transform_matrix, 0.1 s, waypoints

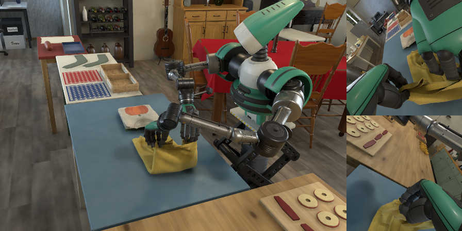R 420 127 961, 1 4 -100, 17 98 4, 0, tips 16 44 122, 22 58 125, 4 56 124, -13 52 122, -28 54 109. L 560 124 957, 0 -7 -100, -14 99 -7, 1, tips 15 -41 123, 21 -58 125, 4 -57 125, -13 -52 122, -27 -54 110. Base. Camera 914 1053 1596, -36 -82 -46, -92 38 4
right matrix: -0.986 0.169 0.010 0.420 0.170 0.985 0.038 0.127 -0.004 0.040 -0.999 0.961; gripper: 0.000; thumb: 0.016 0.044 0.122; index: 0.022 0.058 0.125; middle: 0.004 0.056 0.124; ring: -0.013 0.052 0.122; little: -0.028 0.054 0.109
left matrix: -0.991 -0.136 0.004 0.560 -0.136 0.988 -0.068 0.124 0.006 -0.068 -0.998 0.957; gripper: 0.001; thumb: 0.015 -0.041 0.123; index: 0.021 -0.058 0.125; middle: 0.004 -0.057 0.125; ring: -0.013 -0.052 0.122; little: -0.027 -0.054 0.110
base: 0.000 0.000 0.000

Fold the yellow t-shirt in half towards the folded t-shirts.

right matrix: -0.985 0.170 0.006 0.420 0.170 0.985 0.024 0.112 -0.002 0.025 -1.000 0.964; thumb: 0.018 0.056 0.117; index: 0.021 0.048 0.121; middle: 0.004 0.053 0.123; little: -0.028 0.055 0.109
left matrix: -0.991 -0.136 0.006 0.561 -0.136 0.988 -0.067 0.110 0.003 -0.067 -0.998 0.962; gripper: 0.000; thumb: 0.017 -0.055 0.117; index: 0.021 -0.048 0.122; middle: 0.004 -0.053 0.123; little: -0.027 -0.056 0.110
